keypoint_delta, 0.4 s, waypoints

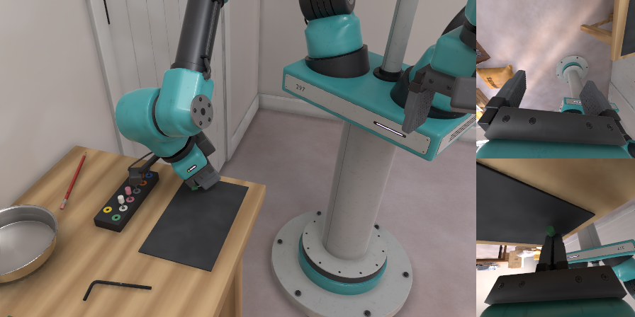R -57 506 590, 45 87 20, -38 -2 93, 2. L 236 245 351, 0 100 0, -67 0 74, 94. Camera 538, 0 61 79, 100 0 0

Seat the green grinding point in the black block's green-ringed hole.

R519509488495501514495501504 L500500500
